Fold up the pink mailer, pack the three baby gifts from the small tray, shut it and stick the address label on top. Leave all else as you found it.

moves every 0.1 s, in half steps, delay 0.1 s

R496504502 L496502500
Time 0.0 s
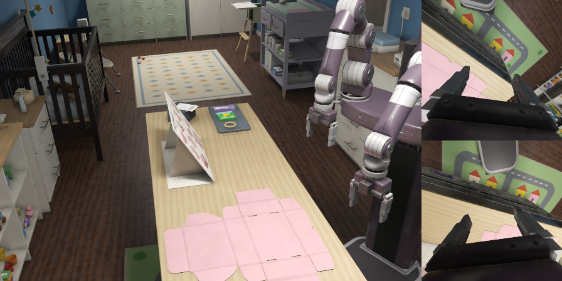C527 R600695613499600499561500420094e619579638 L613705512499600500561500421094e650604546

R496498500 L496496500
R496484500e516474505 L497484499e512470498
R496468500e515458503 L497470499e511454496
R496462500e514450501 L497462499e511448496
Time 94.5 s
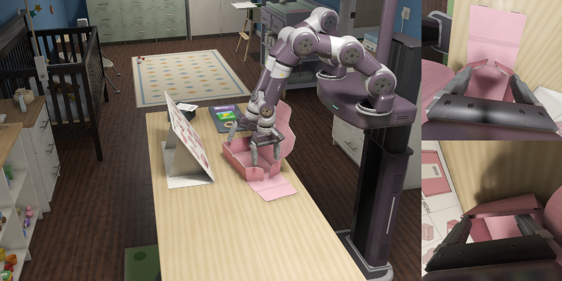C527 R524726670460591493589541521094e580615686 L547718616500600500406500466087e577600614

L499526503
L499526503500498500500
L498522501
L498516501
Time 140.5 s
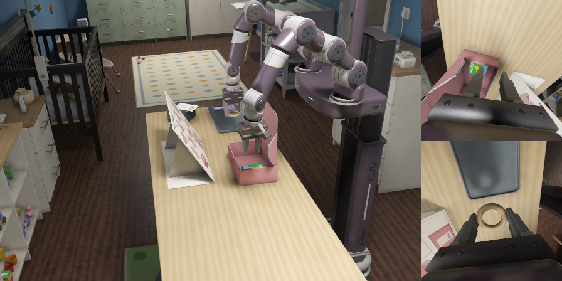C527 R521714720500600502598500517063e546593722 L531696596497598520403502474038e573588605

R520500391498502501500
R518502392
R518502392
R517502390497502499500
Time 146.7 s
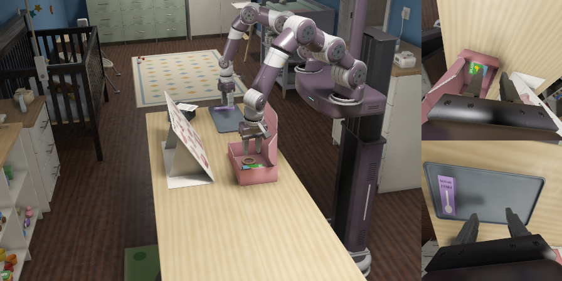C527 R514719766501600500543499409060e546601752 L531696596497598520403502474038e573588605

R484530604501534502500
R485532602501532502500
R488528586503528501500
R493520563503522501500
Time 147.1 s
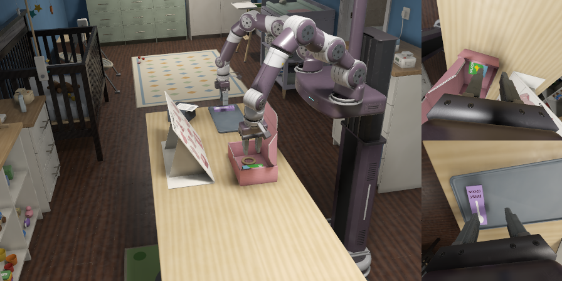C527 R510725789500600499518499402057e546612766 L531696597497598520403502474038e573588605

R498510533
R499504510
hold
hold
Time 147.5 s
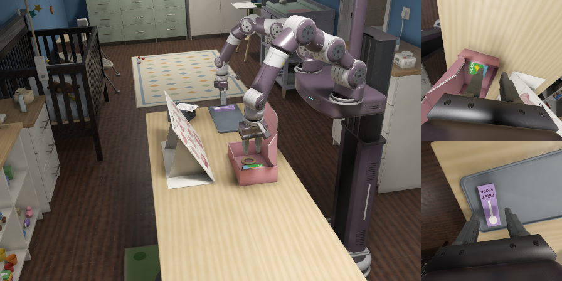C527 R509727795500600500512500401057e547618771 L531696597497598520403502474038e573588605

hold
hold
R504500498
hold
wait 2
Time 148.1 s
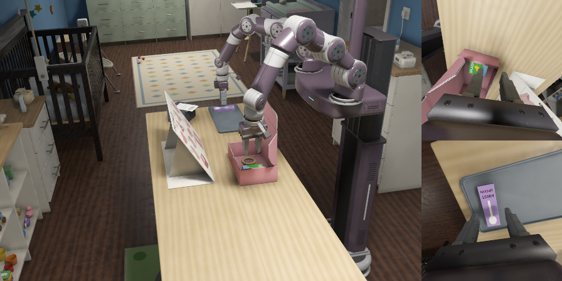C527 R509727795500600500512500401057e547617771 L531696597497598520403502474038e573588605

R503512501
R505524502
R506534503
R506536503
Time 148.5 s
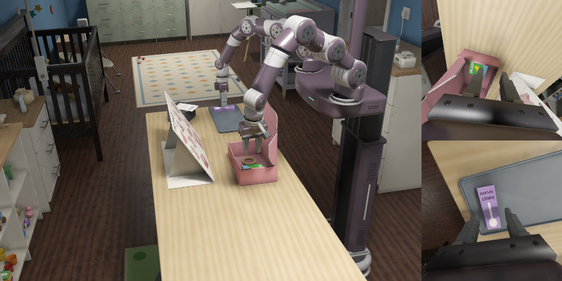C527 R510730795500600500512500401057e547620771 L531696597497598520403502474038e573588605

R505534502
R504528500
R504522498
R502516499
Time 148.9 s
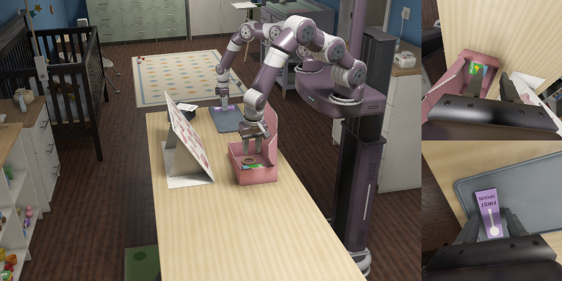C527 R511737796500600500512500401057e546626772 L531696597497598520403502474038e573588605

hold
hold
R502500499500500500474
hold
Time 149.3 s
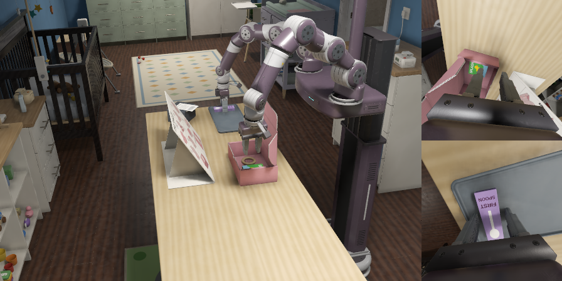C527 R511739796500600500512500401057e546627772 L531696597497598520403502474038e573588605

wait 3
R502500499500500500492
hold
hold
R502476499
R501448497500498500504
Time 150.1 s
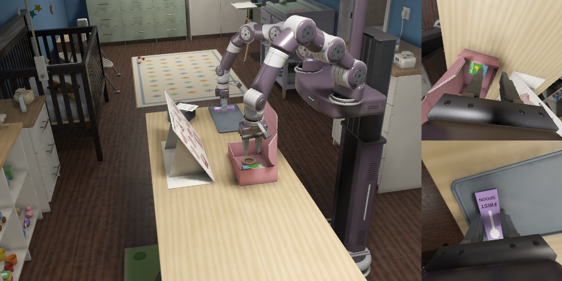C527 R511739796500600500512500401037e546628772 L531696597497598520403502474038e573588605

R503424485500494500500
R504414466500488500500
R506428435499480498500
R507450409499472498500e494428448 Le501500502
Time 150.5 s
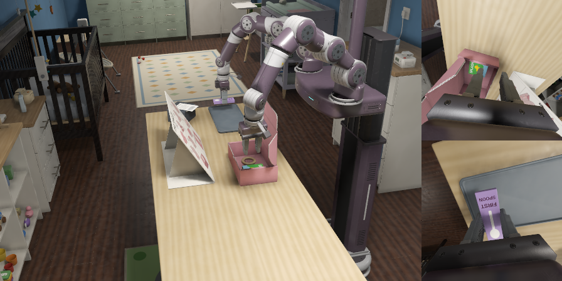C527 R511723792499600501516501401037e548613769 L531696597497598520403502474038e573588605

R508466398499466498500
R508476395499464498500
R509484392497464499500
R509488392497464499500
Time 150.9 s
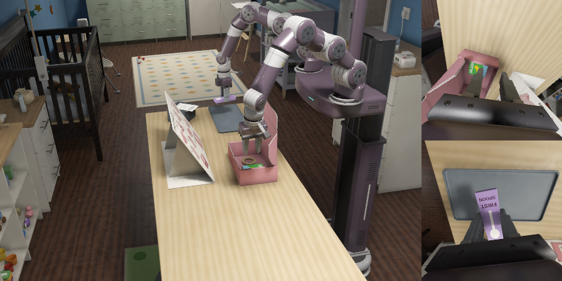C527 R512715771500600501539501408037e546600756 L531696596497598520403502474038e573588605

R511494391497464499500
R510498390497464499500
R508500390497464499500
R509502392500462500500
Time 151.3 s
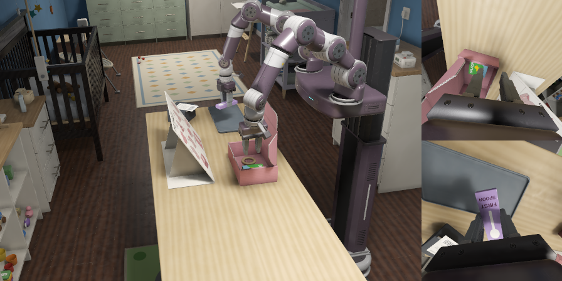C527 R513713747500600501563500422037e545595741 L531696596497598520403502474038e573588605

R509502392500462500500
R511502391497464499500
R509502392497464499500
R508502393497464499500
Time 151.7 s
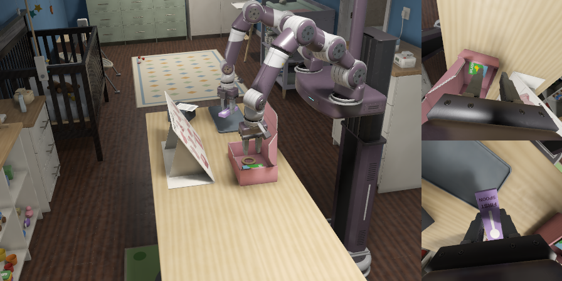C527 R515713723500600501582501443037e545594725 L531696596497598520403502474038e573588605

R509502392497464499500
R509504392498464501500
R507504391498464501500
R508504390497462499500
